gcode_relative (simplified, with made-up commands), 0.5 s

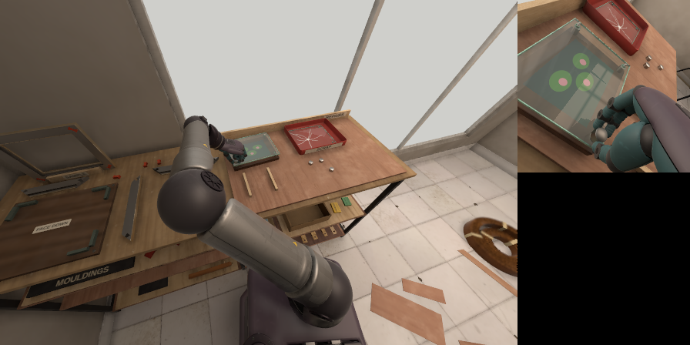R 541 226 68, 0 0 -100, 33 -94 0, 12, tips 13 34 124, 24 61 125, 5 60 124, -10 43 56, -22 42 51. Base. Camera 19 152 609, 64 -3 -77, -5 -100 0

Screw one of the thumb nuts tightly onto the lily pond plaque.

G91 G1 X0.0 Y-1.2 Z5.8 A0.0 B0.0 C42.9 S33.5
M100 (thumb) 1.1 -11.1 1.5
M100 (index) 0.0 9.0 1.1
M100 (middle) 0.9 11.5 1.2
M100 (ring) 0.1 -2.3 6.2
M100 (little) -0.7 -1.4 3.5
